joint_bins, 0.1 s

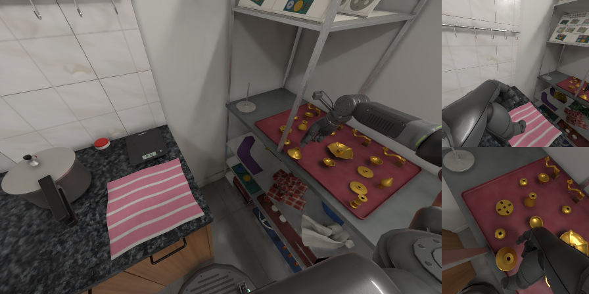R joints 68 80 -75 79 92 -65 54, 446 -518 77, -8 56 -83, 60 -63 -49, 53, tips 15 1 125, 15 93 126, 7 44 74, -10 40 66, -21 39 60. L joints 81 114 -58 125 140 -51 12, 301 318 365, 8 -70 -71, -98 10 -20, 40, tips 15 -20 124, 21 -74 125, 4 -74 125, -12 -75 122, -27 -77 109. Torso joints 324. Base. Head -18 45. Camera 77 -25 567, 66 -22 -72, -31 -95 1

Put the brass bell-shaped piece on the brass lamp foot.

124 130 129 128 138 137 111 140 128 128 128 128 128 128 128 128 128 128 128 128 128 128 128 128 128 128 128 128 128 128 105 128 128 128 128 128 128 128 128 128 128 128 128 128 128 128 128 128 128 128 128 128
